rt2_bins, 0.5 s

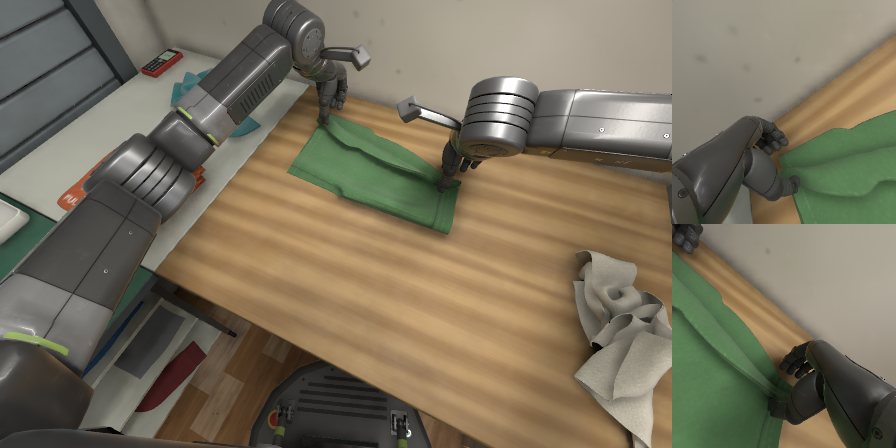R 522 -164 831, -6 2 -100, 95 -31 -6, 48, tips 15 16 124, 21 78 125, 4 78 125, -13 79 121, -27 81 109. L 687 67 832, -6 2 -100, -95 32 7, 49, tips 15 -15 124, 21 -78 125, 4 -79 125, -13 -79 122, -28 -80 109. Base. Head 5 50. Camera 146 6 1255, 51 6 -86, 8 -100 -1

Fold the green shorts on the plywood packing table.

0 143 129 128 120 105 128 127 128 128 128 128 128 128 128 128 128 128 128 128 128 128 128 134 123 129 122 106 128 126 128 128 128 128 128 128 128 128 128 128 128 128 128 128 128 128 128 128 128 128
